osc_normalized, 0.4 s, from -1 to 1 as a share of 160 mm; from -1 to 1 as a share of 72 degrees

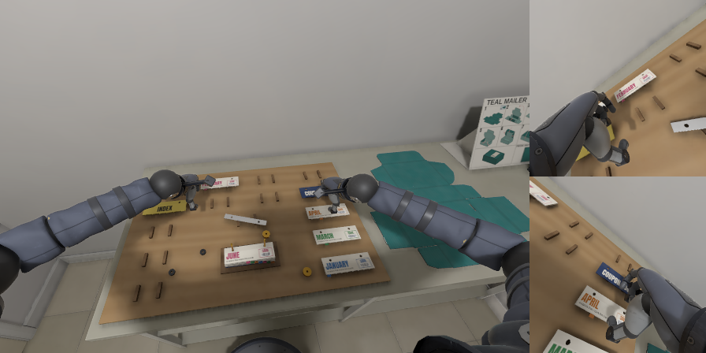R 539 -283 943, 0 0 -100, 100 -1 0, 37, tips 15 11 113, 15 82 114, 6 43 74, -10 41 65, -22 39 59. L 601 160 958, -1 -4 -100, -100 1 1, 36, tips 15 -11 113, 15 -82 114, 6 -43 74, -10 -40 66, -22 -39 60. Base. Camera 129 -10 1550, 67 -9 -73, -13 -99 0

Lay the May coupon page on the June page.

[0.000, 0.000, 0.000, 0.000, 0.000, 0.000, 0.24, 0.000, 0.000, 0.000, 0.000, 0.000, 0.000, 0.000, 0.000, 0.000, 0.000, 0.000, 0.000, 0.000, 0.000, 0.000, 0.421, 0.384, -0.047, 0.011, 0.000, -0.002, 0.25, 0.000, 0.000, 0.000, 0.000, 0.000, 0.000, 0.000, 0.000, 0.000, 0.000, 0.000, 0.000, 0.000, 0.000, 0.000, 0.000, 0.000, 0.000]
